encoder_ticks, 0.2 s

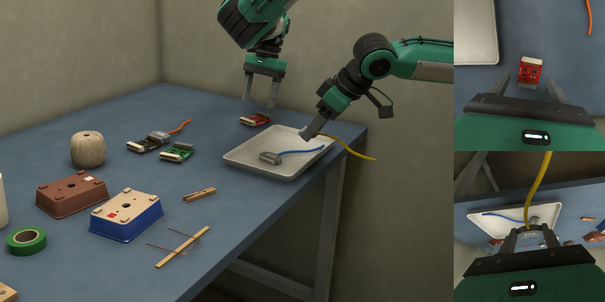R joints 24 -6 -86 89 5 -69 36, 311 275 97, 29 44 -85, -83 57 0, 54. L joints 38 27 -44 63 38 -93 -28, 619 347 64, -16 18 -97, 75 66 -1, 80. Torso joints 857. Camera -671 555 493, 91 -9 -41, -9 -100 2
2316,1977,1065,3058,2109,1258,2452,54,2478,2361,1546,2765,2477,986,1728,80,857

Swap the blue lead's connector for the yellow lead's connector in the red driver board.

2316,1976,1064,3057,2109,1257,2452,44,2486,2352,1543,2751,2474,989,1722,80,857
